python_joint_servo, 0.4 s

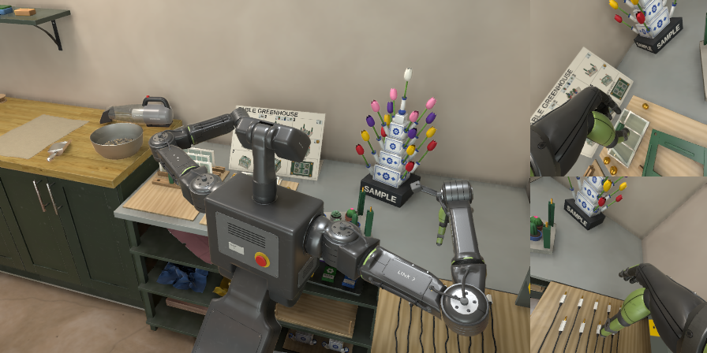R joints 91 105 -63 126 -88 79 -156, 332 -418 254, 0 0 -100, 100 0 0, 96, tips 15 -12 123, 21 106 124, 4 106 125, -13 107 122, -28 104 102. L joints 99 71 -87 108 81 -64 24, 503 306 205, 3 -1 -100, -96 27 -3, 19, tips 15 -23 124, 15 -70 125, 6 -44 74, -10 -40 66, -22 -39 60. Torso joints 367. Base. Camera -782 -531 1065, 71 47 -53, 54 -84 -1
right.servo_j([1.590, 1.825, -1.098, 2.208, -1.532, 1.374, -2.727])
right.gripper.move(0.096)
right.move_thumb(0.015, -0.012, 0.123)
right.move_index(0.021, 0.106, 0.124)
right.move_middle(0.004, 0.106, 0.125)
right.move_ring(-0.013, 0.107, 0.122)
right.move_little(-0.028, 0.104, 0.102)
left.servo_j([1.728, 1.236, -1.522, 1.885, 1.422, -1.116, 0.422])
left.gripper.move(0.019)
left.move_thumb(0.015, -0.023, 0.124)
left.move_index(0.015, -0.070, 0.125)
left.move_middle(0.006, -0.044, 0.074)
left.move_ring(-0.010, -0.040, 0.066)
left.move_little(-0.022, -0.039, 0.060)
torso.move(0.367)
base.move(0.000, 0.000, 0.000)

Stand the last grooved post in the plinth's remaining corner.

left.servo_j([1.697, 1.418, -1.484, 1.821, 1.449, -1.130, 0.313])
left.move_thumb(0.015, -0.024, 0.124)
left.move_index(0.015, -0.070, 0.126)
left.move_middle(0.006, -0.044, 0.073)
left.move_ring(-0.010, -0.040, 0.065)
